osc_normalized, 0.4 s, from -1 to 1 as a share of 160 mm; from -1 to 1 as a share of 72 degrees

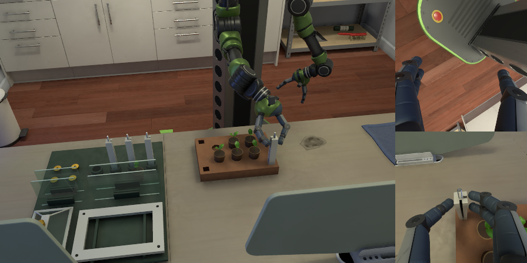R 592 -398 882, 74 -36 -57, -43 -90 1, 25, tips 0 -21 145, 12 21 146, -12 20 146. L 78 217 561, -28 -20 -94, -77 -53 34, 126, tips 0 75 145, 12 -74 147, -12 -74 147. Base. Camera 1222 -1052 1640, -67 39 -63, 53 85 -3

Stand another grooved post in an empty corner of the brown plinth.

[-0.002, 0.000, 0.022, 0.000, 0.000, 0.000, 0.50, 0.000, 0.000, 0.000, 0.000, 0.000, 0.000, 0.000, 0.000, 0.000, 0.000, 0.000, 0.000, 0.000, 0.000, 0.000, -1.00, 0.000, 0.000, 0.000, 0.000, 0.000, 0.000, 0.000, 0.000, 0.000, 0.000, 0.000, 0.000]
